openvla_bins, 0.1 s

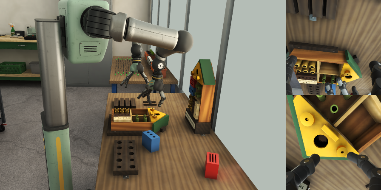R 70 46 1444, -7 93 36, -82 -26 52, 48, tips 0 -34 145, 23 102 129, 0 32 147, -23 99 133. L -38 -62 1605, 1 100 3, 99 -2 15, 126, tips 0 76 145, 23 -102 130, 0 -74 147, -23 -102 129. Base. Camera 659, 4 -94 -33

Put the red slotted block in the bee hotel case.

136 133 112 128 138 131 142 128 125 128 128 128 128 128 131 128 128 128 128 128 128 128 128 128 128 255 128 128 128 128 128 128 128 128 128 128 128 128 128 128 128
